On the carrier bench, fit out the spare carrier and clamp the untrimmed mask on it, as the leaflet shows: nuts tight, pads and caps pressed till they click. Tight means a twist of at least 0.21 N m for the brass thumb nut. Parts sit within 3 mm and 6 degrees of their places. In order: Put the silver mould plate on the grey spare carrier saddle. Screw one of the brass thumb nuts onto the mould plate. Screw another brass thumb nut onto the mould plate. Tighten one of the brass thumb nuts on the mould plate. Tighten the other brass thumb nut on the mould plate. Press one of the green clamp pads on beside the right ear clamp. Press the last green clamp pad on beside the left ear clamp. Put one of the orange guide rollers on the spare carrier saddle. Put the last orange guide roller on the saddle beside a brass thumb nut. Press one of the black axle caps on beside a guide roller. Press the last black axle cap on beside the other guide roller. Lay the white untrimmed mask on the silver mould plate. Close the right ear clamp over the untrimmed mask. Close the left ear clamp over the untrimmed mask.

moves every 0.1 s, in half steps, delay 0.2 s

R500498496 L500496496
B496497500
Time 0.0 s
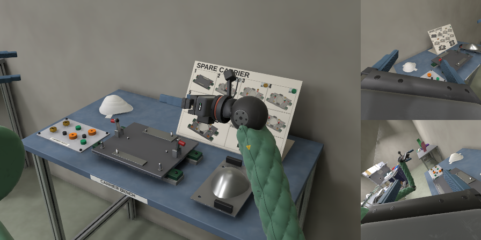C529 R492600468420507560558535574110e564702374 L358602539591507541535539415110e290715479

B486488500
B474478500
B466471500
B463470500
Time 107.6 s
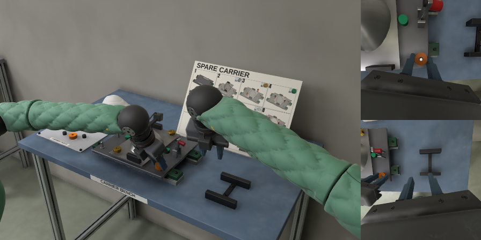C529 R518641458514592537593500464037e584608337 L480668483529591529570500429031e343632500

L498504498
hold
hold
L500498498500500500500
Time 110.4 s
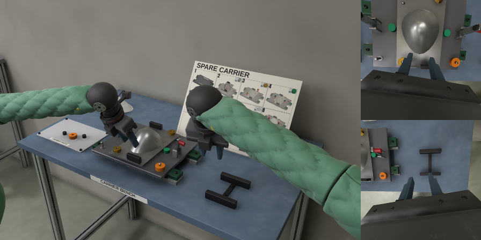C529 R518640458514592537593500464037e584608337 L452657503527591531576500435042e316630494

L414502562502492502500e429506469
L414502562502492500500
L414502562500494500500
L416502560500494500500
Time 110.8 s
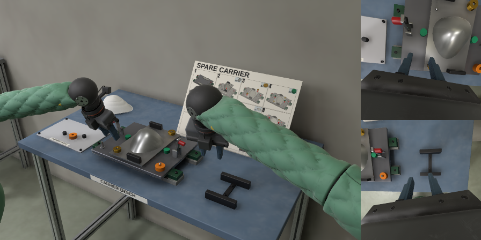C529 R518640458514592537593500464037e584608337 L434659517525591533579500439042e299632487

L416502560500494500500
L414502562500494500500
L414502562500494500500e457506471
L416504562502492500500e459502471
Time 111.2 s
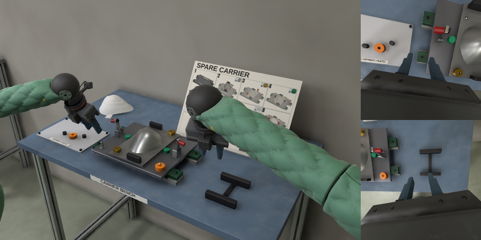C529 R518640458514592537593500464037e584608337 L416660530524591533582500442042e285634479

L414508562502492502500e465502474
L420516557500494502500
L438534545500496500500
L458550529
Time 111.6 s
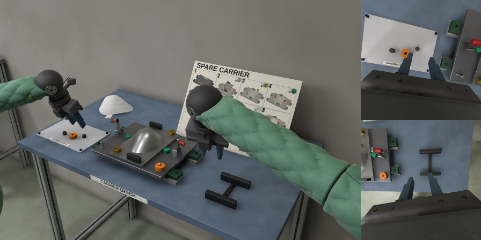C529 R518640458514592537593500464037e585608337 L398662543522591534584500446042e275635472

L478546511502498500500
L492534503
L500514498
hold
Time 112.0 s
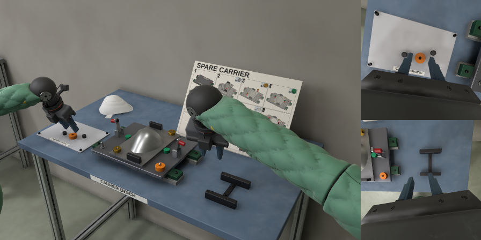C529 R518640458514592537593500464037e585608337 L390671549521591535585500448042e270637467

L500496496
hold
L500498496
L500506498
L500512498
L500518498
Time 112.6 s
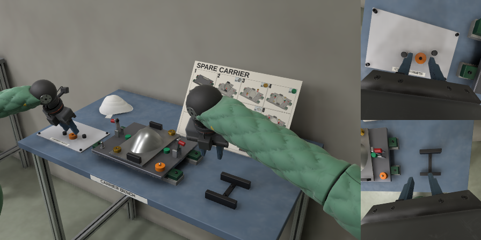C529 R518640458514592537593500464037e585608337 L390673549521591535585500448042e270638467

L502516496
L502512496
L502506496
L500502498
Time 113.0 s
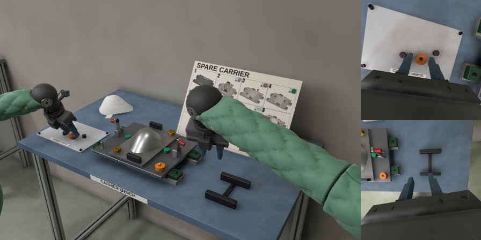C529 R518640458514592537593500464037e585608337 L390677549521591535585500448042e270638467

hold
hold
L500496496500500500480
hold
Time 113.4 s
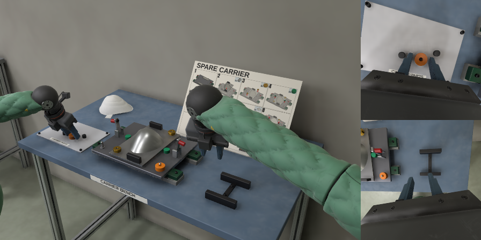C529 R518640458514592537593500464037e585608337 L391678549521591535585500448042e270638467

hold
hold
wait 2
L502480496500498500500
L507462493
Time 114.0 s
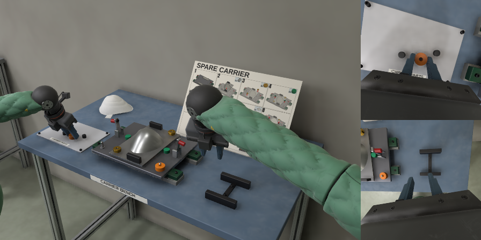C529 R518640458514592537593500464037e585608337 L391678549521591535585500448031e270638467

L521446478500496500500
L539440462500494500500
L557450447500494500500e539488531
L571464434500494500500e548488536
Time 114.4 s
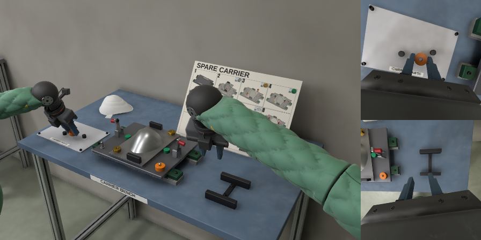C529 R518640458514592537593500464037e585608337 L393671546521591535587500450031e272637469

L575470429500492500500e550490538
L578470427500494500500
L575468431500494500500
L577472429500494500500
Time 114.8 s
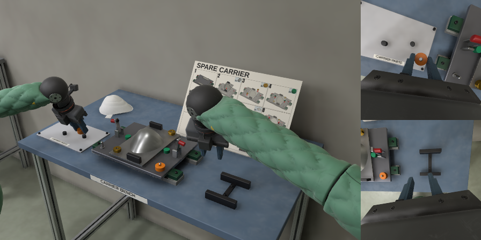C529 R518641458514592537593500464037e585608337 L406665535519591536589500454031e278635474

L568476436500494500500
L561482443500496500500e562490536
L541498461500496500500e541492523
L521512478e523500513
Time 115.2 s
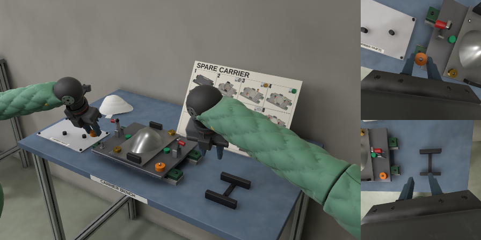C529 R518640458514592537593500464037e584608337 L421660522517591537591500458031e289634481

L505512491e513512508
Le507502505
hold
L500498498
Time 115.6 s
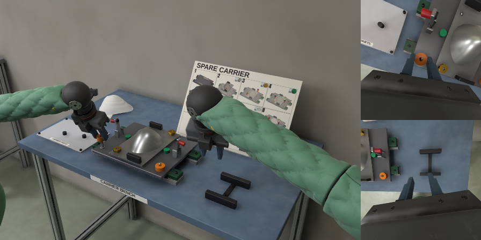C529 R518640458514592537593500464037e584608337 L427661517517591537591500460031e294633484

hold
L500500498
L499502496
L499506496
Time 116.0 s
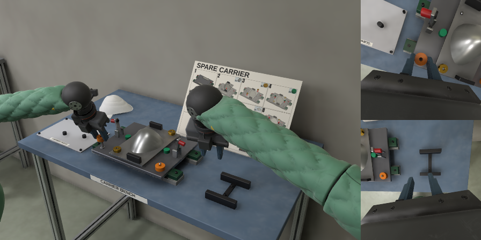C529 R518640458514592537593500464037e584608337 L427661517517591537591500459031e294633484

L500506496
L502508496
L502508496
L500508498
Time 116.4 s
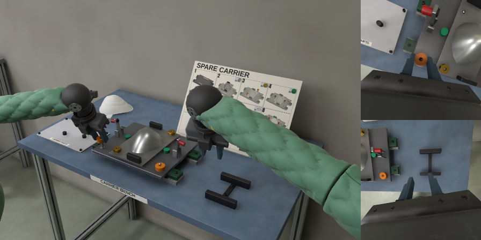C529 R518640458514592537593500464037e584608337 L426663516517591537591500459031e293633484

L498508498
L500508498
L500508498
L500508498
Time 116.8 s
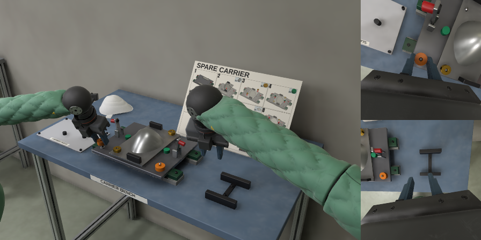C529 R518640458514592537593500464037e584608337 L426666516517591537591500459031e293634484

L500508496
L500508496
L500506496
L500502498
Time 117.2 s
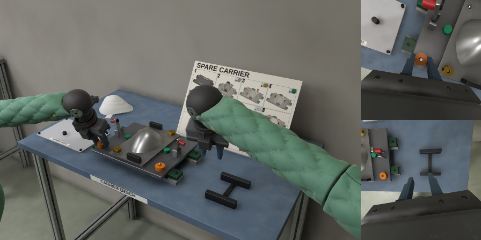C529 R518640458514592537593500464037e584608337 L427668517517591537591500459031e293635484

hold
hold
L500496498
hold
hold
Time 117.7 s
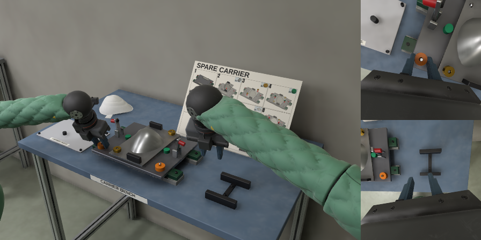C529 R518640458514592537593500464037e584608337 L426669516517591537591500459031e293635484

hold
L500496496500500500511
hold
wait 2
L500490498
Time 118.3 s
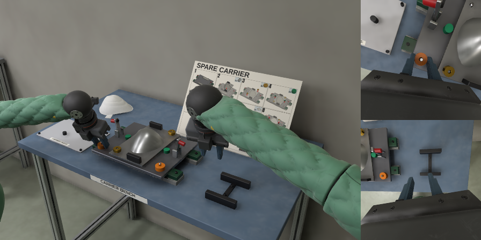C529 R518640458514592537593500464037e584608337 L426669516517591537591500459032e293635484

L498476500500496500500
L491460509500492500485
L476448529500486500500
L459454553500482500500
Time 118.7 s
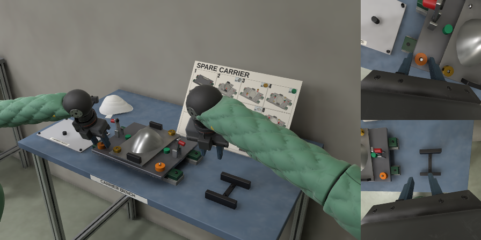C529 R518640458514592537593500464037e584608337 L426667517516591537592500460042e293635484

L443486572500480500500
L435518583502482500500
L431532588502482502500e474510485
L435532583502484500500e479510487
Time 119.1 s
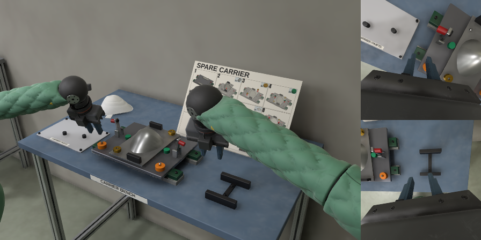C529 R518640458514592537593500464037e584608337 L417661529511592539596499473027e288635481

L440532575500486500500e485508490
L452532561502488500500
L471530537
L486526514
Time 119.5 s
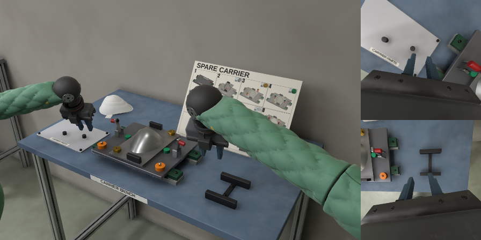C529 R518640458514592537593500464037e584608337 L404668546507592540599500483027e284636478

L496514501
hold
L502496496500500500500
hold
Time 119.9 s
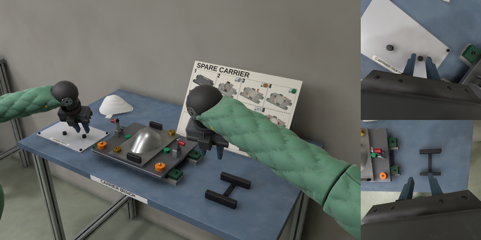C529 R518640458514592537593500464037e584608337 L401673549506591541599500485027e282637477

L502498496
L500506496
L500512496
L500518498
L500516496
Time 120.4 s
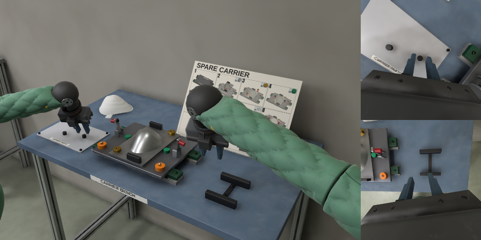C529 R518640458514592537593500464037e584608337 L401674549506591540599500485027e283637477

L500512496
L500504496
L500500498
L500496498500500500481
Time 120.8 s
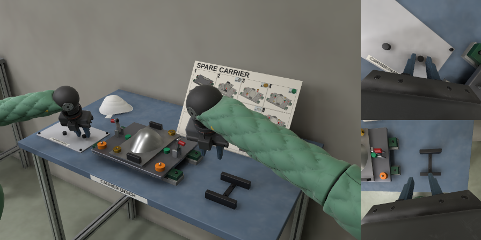C529 R518640458514592537593500464037e584608337 L401678549506591540599500485027e282638477

L500496498
hold
hold
hold
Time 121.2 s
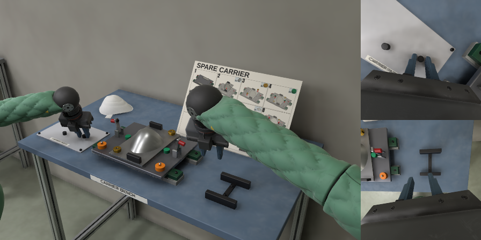C529 R518640458514592537593500464037e584608337 L401678549506591540599500485015e282638477

hold
L502478496500502500500
L505458493500506500500
L518438482500512500500
L536432468500516500500
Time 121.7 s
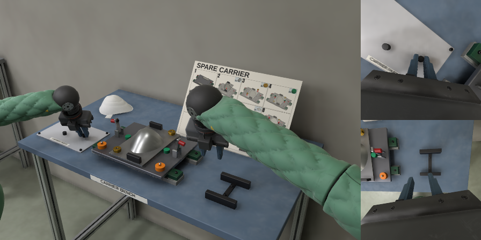C529 R518640458514592537593500464037e584608337 L402675549507591540599500483015e282638477

L558442451500518500500
L572458438500520500500e545488528
L581472429500520500500e551488530
L584478426500518500500e556492533
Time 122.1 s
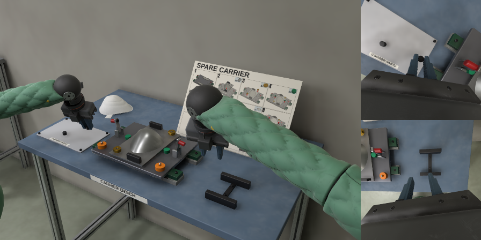C529 R518640458514592537593500464037e585608337 L410665542511591539596500473015e286636479

L584480426500518500500e562494534
L583480428500518500500e561488532
L586480426500518500500e568492535
L585478428500518500500e572490533
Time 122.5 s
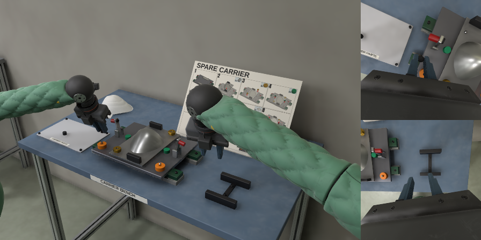C529 R518641458514592537593500464037e584609337 L430660525516591537591500459015e298632486

L584480426500518500500
L582484425500518500500
L586476426500518498500
L583480428500518500500
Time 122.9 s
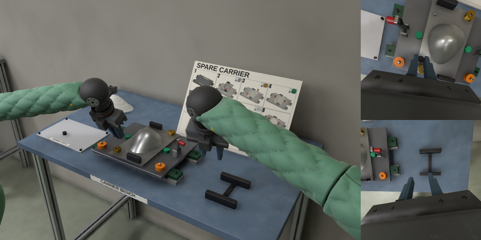C529 R518641458514592537593500464037e584609337 L445657513520591535586501449015e308631491

L581480427500518500500e586488525
L584480426500518500500e588488523
L584482426500518498500e590488519
L581490427500518500500
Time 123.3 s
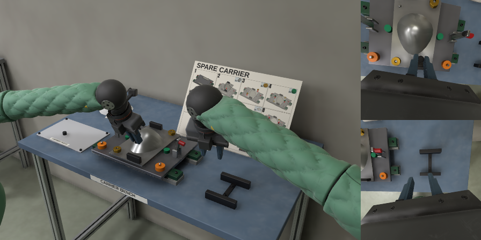C529 R518640458514592537593500464037e584608337 L464653496525591532578501437015e329627497

L568512440500516500500
L550538454498512500500
L525544477
L507536491500502498500
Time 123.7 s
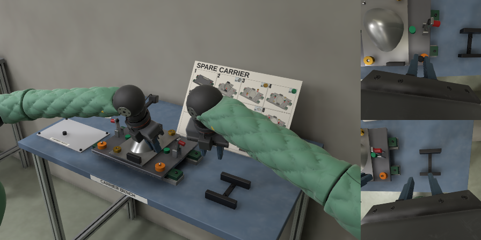C529 R518641458514592537593500464037e584608338 L479656484528591529570501429015e343627500

L499518496
L498504498
hold
hold
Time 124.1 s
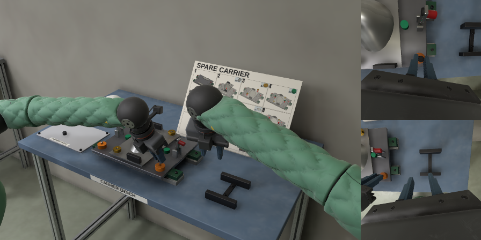C529 R518640458514592537593500464037e584608337 L480661483530591529570500428015e344630500

hold
hold
L498500498
L496504498
L498506498
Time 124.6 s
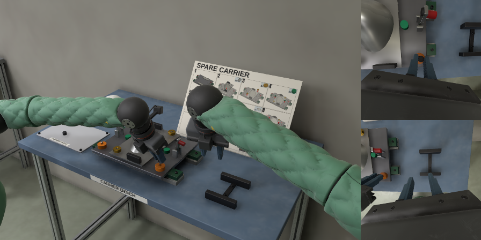C529 R518640458514592537593500464037e584608337 L480661483529591529570500428015e344630500

L498506498
L500506498
L498506498
L498508498
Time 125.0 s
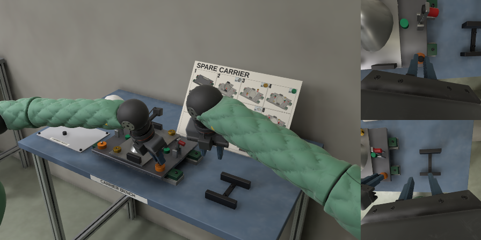C529 R518640458514592537593500464037e584608337 L480663483529591529570500428015e344631500

L500508498
hold
hold
L500504498
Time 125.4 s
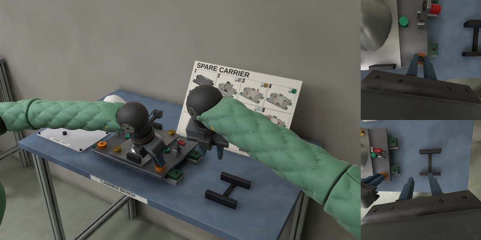C529 R518640458514592537593500464037e584608337 L480665483529591529570500428015e343632500

L498508498
L498512498
L498514498e504504500
Le506506501
hold
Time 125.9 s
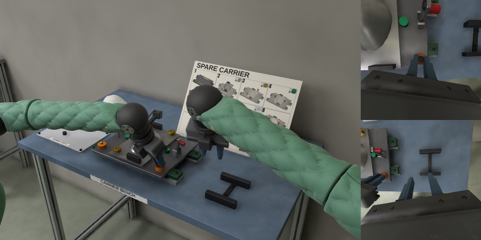C529 R518640458514592537593500464037e584608338 L480665483530591529570500428015e343632500

hold
L500508498
L498502498498500504511
hold
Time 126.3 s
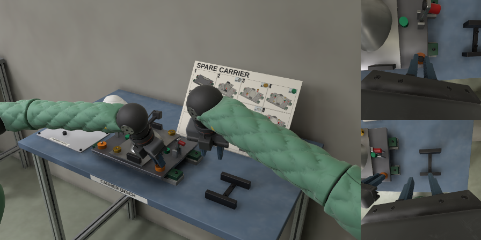C529 R518641458514592537593500464037e584608338 L480665483530591529570500428015e343632500

L500500498
L500496498
L498494498
L496478500500496500500
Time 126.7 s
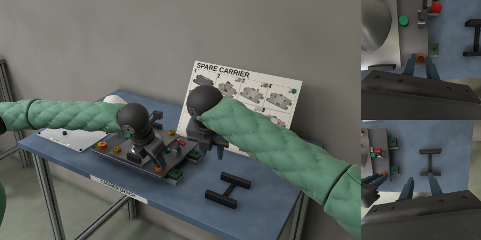C529 R518641458514592537593500464037e584608338 L479666483529591528570500428026e343632500

L492460503500492498500
L472450519500488498500
L445454538500484500500
L423470555500482500500e431492487
